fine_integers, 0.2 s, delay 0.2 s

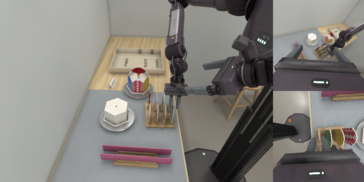R 289 -212 122, 11 27 -96, 93 -36 1, 22. L 363 -26 452, 35 -77 -54, -84 -51 19, 110. Base. Camera 686 308 757, -26 -72 -65, -94 33 1
28912,-21231,12237,-24332,-16759,-3717,2223,36314,-2569,45155,20870,-10277,9795,11000,0,0,0

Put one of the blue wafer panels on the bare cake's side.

28878,-21290,11780,-24338,-16750,-3723,23,36318,-2572,45151,20864,-10279,9803,11000,-15,16,0
